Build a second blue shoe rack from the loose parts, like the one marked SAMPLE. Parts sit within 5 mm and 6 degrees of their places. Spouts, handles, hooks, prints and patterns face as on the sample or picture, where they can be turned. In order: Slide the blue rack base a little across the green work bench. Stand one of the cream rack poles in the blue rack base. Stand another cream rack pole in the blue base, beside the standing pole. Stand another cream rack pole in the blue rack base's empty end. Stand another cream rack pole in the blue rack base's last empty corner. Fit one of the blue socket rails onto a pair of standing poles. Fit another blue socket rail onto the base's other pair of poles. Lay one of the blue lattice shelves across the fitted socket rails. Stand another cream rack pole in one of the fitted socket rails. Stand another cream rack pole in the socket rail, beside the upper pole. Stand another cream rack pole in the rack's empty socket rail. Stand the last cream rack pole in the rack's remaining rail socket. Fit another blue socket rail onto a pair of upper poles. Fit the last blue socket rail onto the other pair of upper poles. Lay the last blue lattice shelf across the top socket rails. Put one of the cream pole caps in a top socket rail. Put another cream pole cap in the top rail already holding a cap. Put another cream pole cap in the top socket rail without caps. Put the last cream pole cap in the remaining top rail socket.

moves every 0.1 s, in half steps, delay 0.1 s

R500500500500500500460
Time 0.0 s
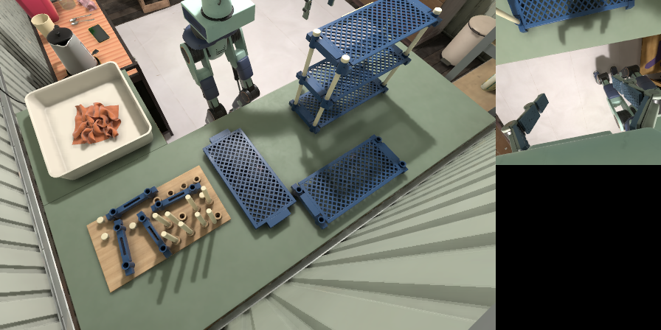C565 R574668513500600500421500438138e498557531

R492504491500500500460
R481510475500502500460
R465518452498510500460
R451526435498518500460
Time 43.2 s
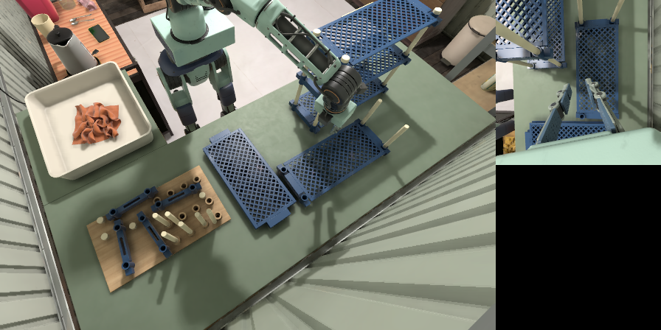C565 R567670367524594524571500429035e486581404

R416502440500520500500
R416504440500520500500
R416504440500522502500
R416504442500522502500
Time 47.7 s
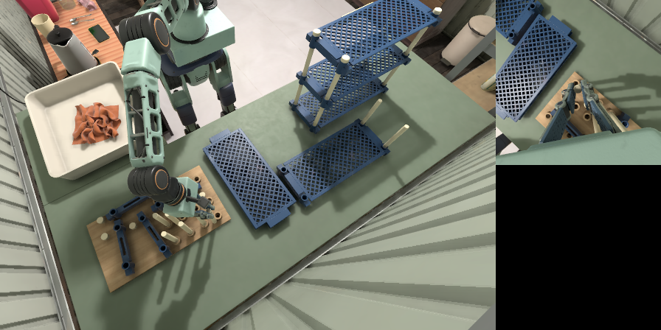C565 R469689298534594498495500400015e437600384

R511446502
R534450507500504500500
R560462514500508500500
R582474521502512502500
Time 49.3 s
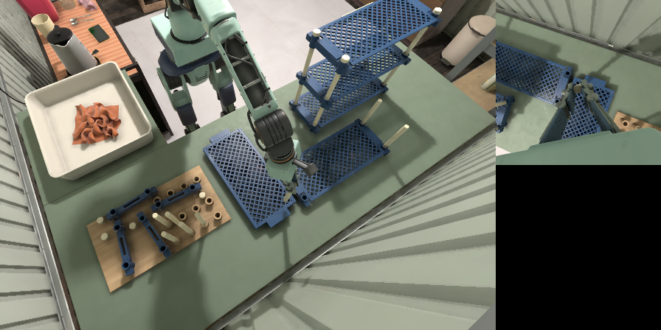C565 R538674316531594486461500408015e472581397

R588514522500514498500
R561520516
R535522509500504500500
R513516503
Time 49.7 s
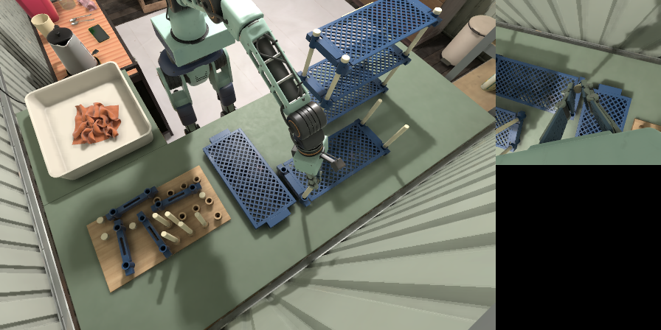C565 R554677320530594484453500412015e484585401

hold
R500500500
R500500500
R500504500
R500512500
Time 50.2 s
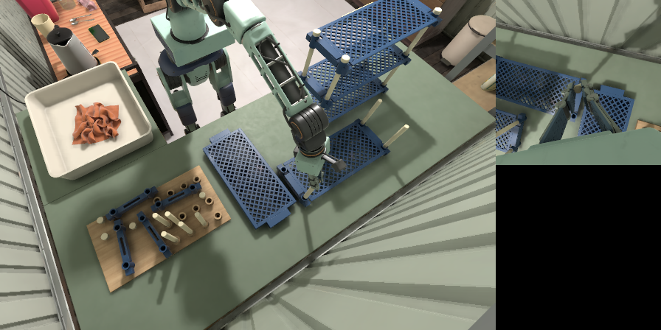C565 R555678320530594484453500412015e485587400

R500520500
R500520500
R500516500
R500522502500500502500
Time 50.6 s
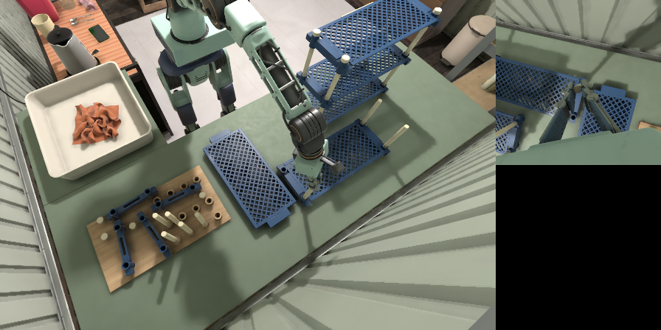C565 R555682321530594484453500412015e485589400

R500532502
R500540502
R498540502
R498540502502500502500
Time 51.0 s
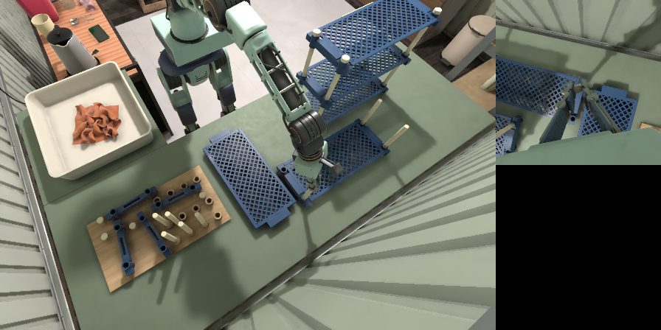C565 R555685321530594484453500412015e486591399

R498536502503500504500
R498532502
hold
hold
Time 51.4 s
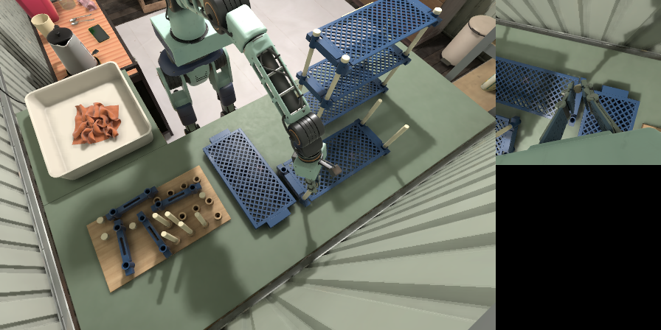C565 R555687321530594484453500412015e486592399

R498518502502500502500
R500508500500500500515
R500504500
hold
hold
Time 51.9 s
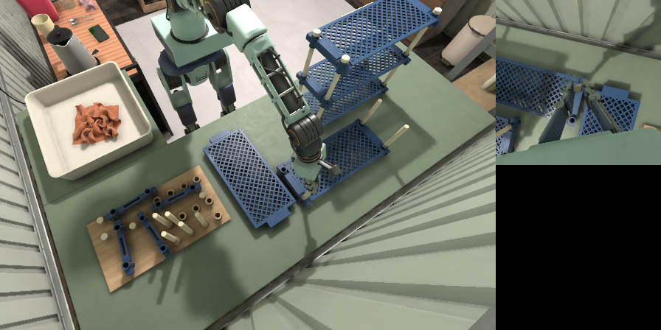C565 R555688321530594484453500412026e486591399

hold
hold
R500486500
R500470500
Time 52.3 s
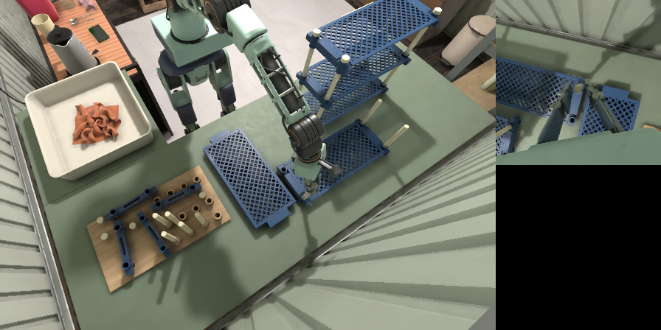C565 R555687321530594484453500412030e486591399

R500456500
R496454499
R478456492
R454468487502504502500
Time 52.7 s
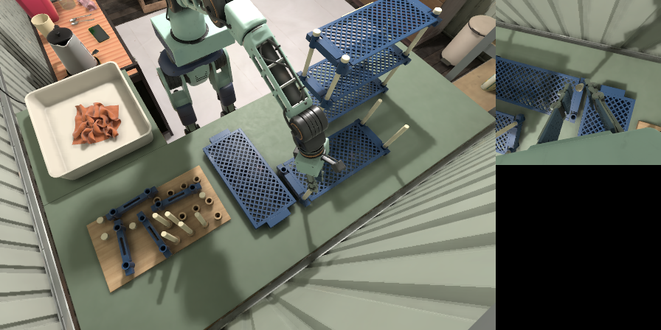C565 R555679321530594483453500412030e485587401

R429480482503508504500
R412490478503512504505
R404494473503514504500
R398498472505514505500
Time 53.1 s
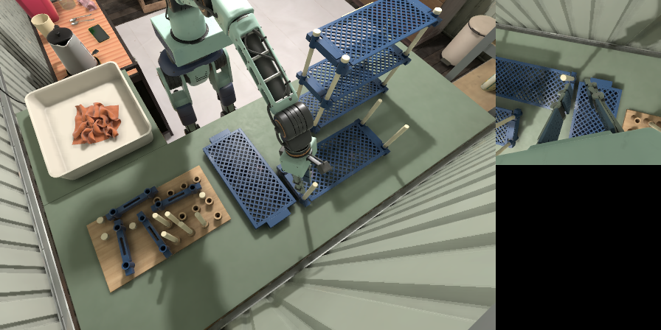C565 R541674317527595483448500415030e478581400

R400502474505512505500
R403502476503512505500
R403500476503514505500
R403500476505514505500
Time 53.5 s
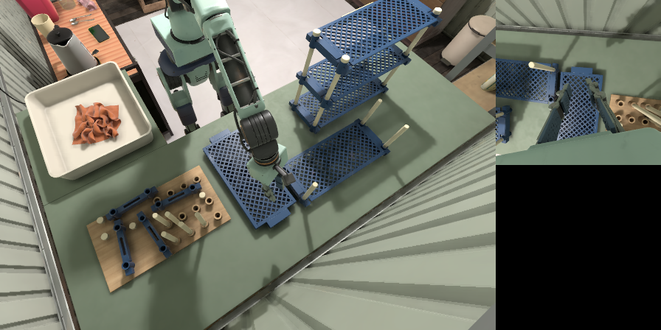C565 R519674311523596483439500420035e469577398

R402502474505514503500
R402502474503512504500
R403500476503512505500
R403500476503514505500
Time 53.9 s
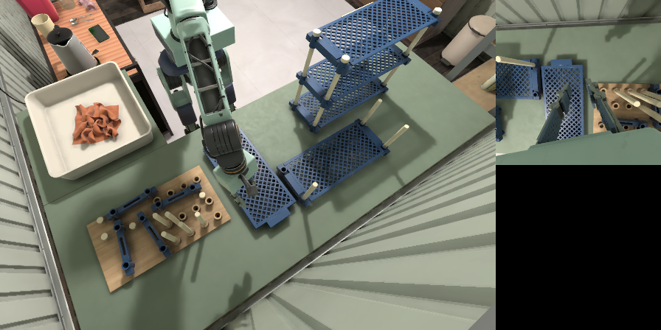C565 R497674305518597484432501427035e461577396

R400502474503514505500
R400504474505514505500
R404510473503512504500
R411516476503510504500
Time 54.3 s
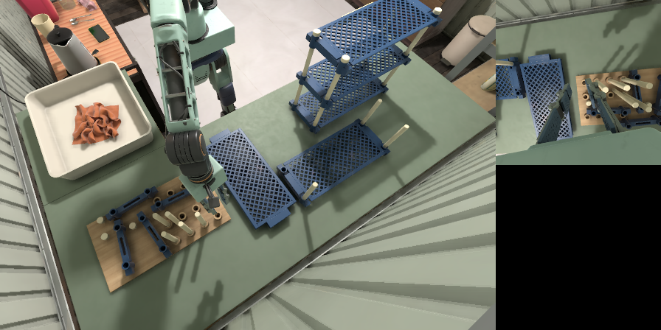C565 R478674300514598485425500434035e453580393

R437520485503508504500
R463524489
R487516497
hold
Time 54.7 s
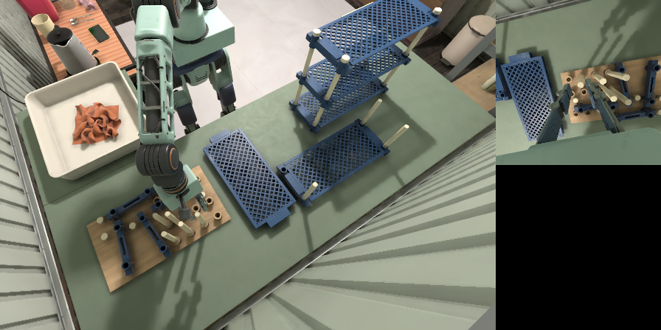C565 R461678296511599487421500439035e448585389

hold
hold
hold
hold
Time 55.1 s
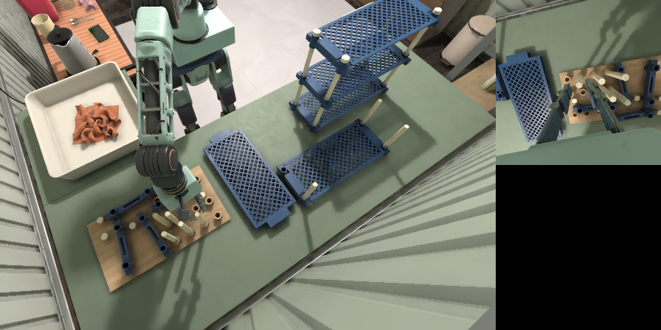C565 R460679296510599486421500439035e448585389

R500516500
R500536498
R500548498e505520493
R500548500e507518494
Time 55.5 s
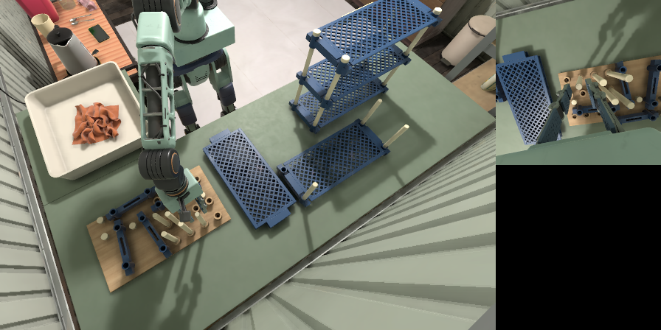C565 R460684295510599486421500439035e448587389

R500536502
R498520500
hold
R500502500
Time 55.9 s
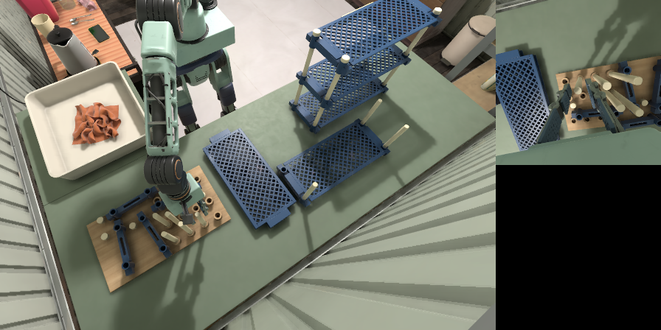C565 R460691296510599486421500439035e448590387

hold
R500500500498500500465
hold
R500500500500500500500
hold
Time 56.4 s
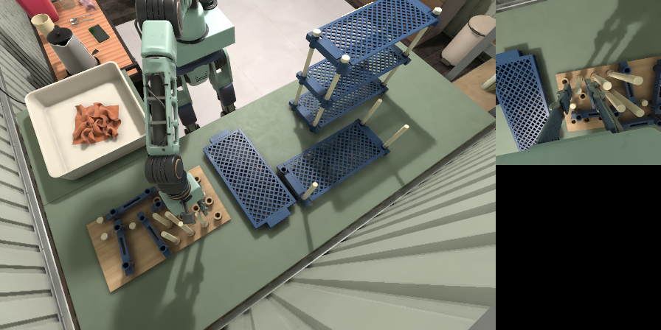C565 R460691296510598486421499439034e448590387

hold
hold
hold
hold
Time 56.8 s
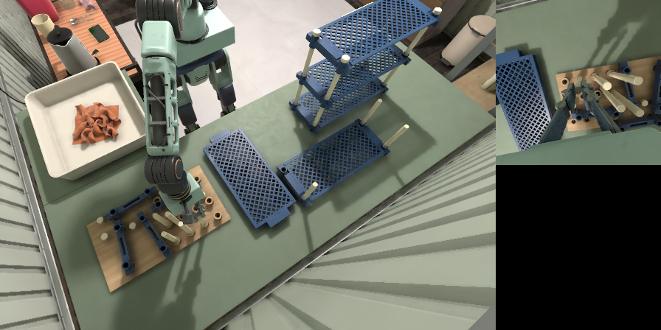C565 R460691295510598486421499439015e448590387

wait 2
R500484500
R500468500
R502452502
R509444506
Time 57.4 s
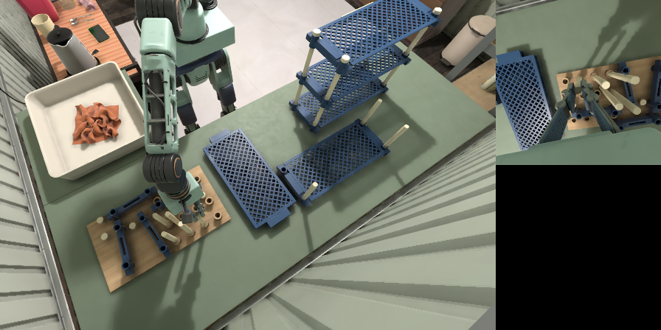C565 R460689295510598486421499439015e448588388

R531452522
R557462539500498500500
R577476553
R584486560502498500500
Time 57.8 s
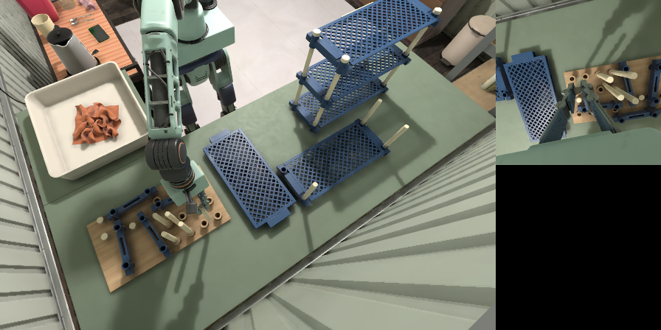C565 R467677300511598485421499439015e452579393

R584492560502496500500
R584496560
R584496560500498500500
R587496561502496500500
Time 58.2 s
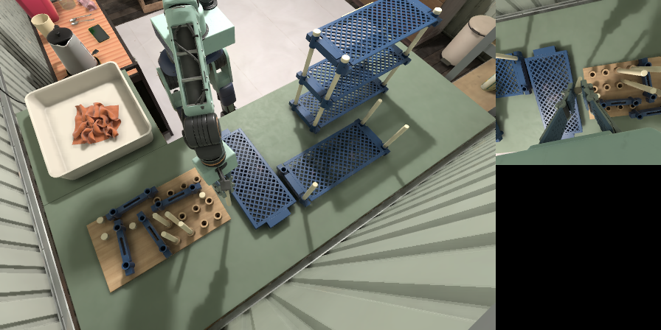C565 R485675313511598486422500437015e460569401

R587496561502496500500
R584496560
R587496561500498500500
R587496561500496500500
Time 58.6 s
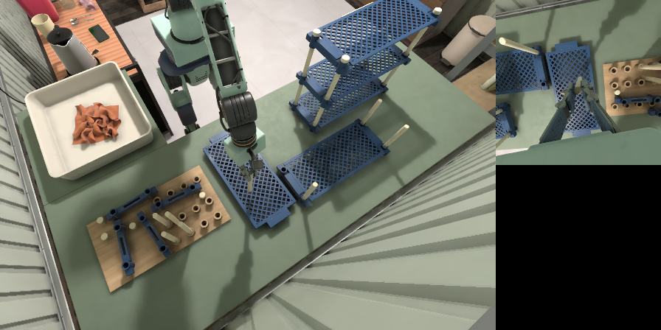C565 R504674327511598486423500436015e468564409

R586498559502496500500
R586498559
R584506560500496500500
R579512555
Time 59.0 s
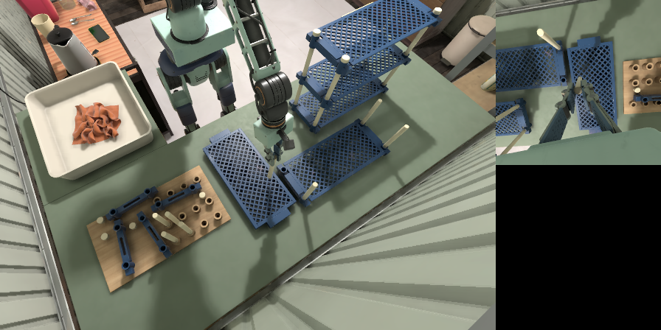C565 R524674340511598487425500434015e477562416

R558522541
R531526522
R512516510502500498500
R505504503
